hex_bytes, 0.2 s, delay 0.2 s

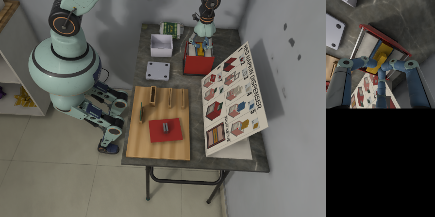R 222 757 895, 5 100 1, 100 -5 -3, 8, tips 0 -17 133, 6 7 130, -6 7 131. Base. Camera 901, 4 82 57, 100 -4 0

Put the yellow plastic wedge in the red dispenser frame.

7FA7FA859800800800FFF800800800800800800800800800800800800
